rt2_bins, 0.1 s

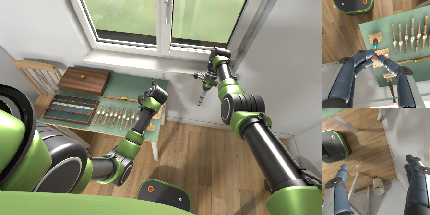R 680 -56 287, 9 1 -100, 99 -14 9, 126, tips 0 -75 146, 12 74 147, -12 74 147. L 501 230 214, 0 1 -100, 19 98 0, 7, tips 0 12 145, 12 -12 146, -12 -13 146. Camera 100 20 1034, 48 15 -86, 29 -96 0

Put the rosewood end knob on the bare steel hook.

0 128 128 128 128 128 128 0 128 128 128 128 128 128 128 128 128 125 129 126 128 128 128 255 128 128 128 128 128 128 128 128 128
